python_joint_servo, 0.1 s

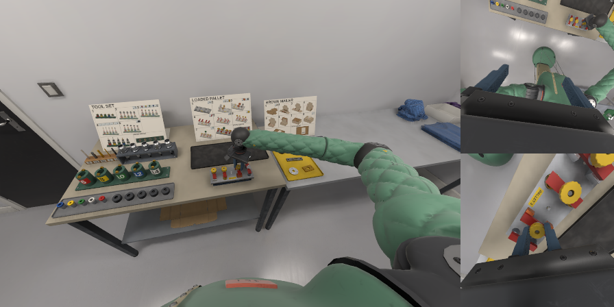R joints 59 45 -78 113 -114 89 107, 666 -153 91, -1 0 -100, 65 76 0, 28. L joints 161 54 -105 112 -35 113 -116, 420 263 870, 0 0 -100, 0 -100 0, 110. Torso joints 829. Base. Head -10 45. Camera 142 -13 741, 69 -12 -71, -17 -98 0
right.servo_j([1.032, 0.779, -1.356, 1.973, -1.985, 1.557, 1.861])
right.gripper.move(0.028)
left.servo_j([2.810, 0.935, -1.841, 1.949, -0.602, 1.968, -2.020])
left.gripper.move(0.110)
torso.move(0.829)
base.move(0.000, 0.000, 0.000)
head.move(-0.175, 0.784)

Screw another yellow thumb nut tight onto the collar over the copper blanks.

right.servo_j([1.001, 0.774, -1.316, 1.976, -2.006, 1.580, 2.290])
right.gripper.move(0.000)
left.servo_j([2.811, 0.933, -1.840, 1.946, -0.602, 1.970, -2.020])
torso.move(0.828)
